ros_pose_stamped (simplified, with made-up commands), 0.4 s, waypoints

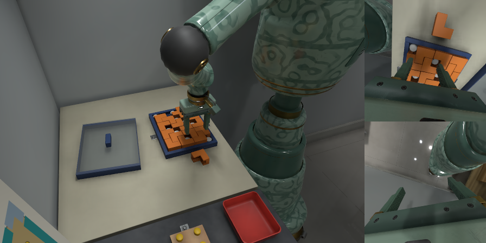R 130 -282 784, -26 4 -96, 3 100 3, 110. L 190 332 816, 0 0 -100, 51 86 0, 61. Base. Camera -202 898 1410, 48 -60 -64, -78 -63 0
right_pose: {position: {x: 0.1304, y: -0.2822, z: 0.7844}, orientation: {x: -0.012, y: -0.991, z: -0.017, w: 0.133}}
right_gripper: {position: 0.1100}
left_pose: {position: {x: 0.1897, y: 0.3321, z: 0.8157}, orientation: {x: 0.262, y: 0.965, z: 0.001, w: 0.002}}
left_gripper: {position: 0.0610}
base: {forward: 0.0000, left: 0.0000, turn_left: 0.000}

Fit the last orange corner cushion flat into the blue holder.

right_pose: {position: {x: 0.1305, y: -0.2823, z: 0.7843}, orientation: {x: -0.012, y: -0.991, z: -0.017, w: 0.133}}
left_pose: {position: {x: 0.1343, y: 0.3927, z: 0.7960}, orientation: {x: 0.254, y: 0.967, z: -0.001, w: 0.001}}
left_gripper: {position: 0.0600}
